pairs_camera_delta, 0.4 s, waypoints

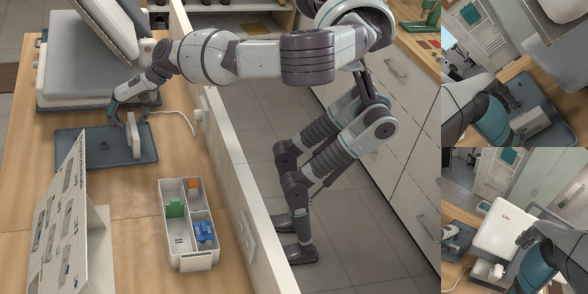R -120 -551 1415, -9 77 63, -99 -2 -12, 119, tips 21 -14 152, 30 130 154, 6 130 155. L -273 -81 1432, -9 78 62, 96 -10 26, 45, tips 22 -25 153, 30 -91 154, 6 -91 154. Base. Camera 956, 9 -77 -63

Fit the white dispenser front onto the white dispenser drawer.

R: position x=+0 y=+0 z=+0 thumb thumb_x=+0 thumb_y=+0 thumb_z=+0 | L: position x=-1 y=+13 z=+10 rotation rx=+0.4 ry=+0.1 rz=-0.1 grip=-18 thumb thumb_x=+0 thumb_y=-9 thumb_z=+0 index index_x=+0 index_y=+9 index_z=+0 middle middle_x=+0 middle_y=+10 middle_z=+0 | base forward=+0 left=+0 turn_left=+0.0
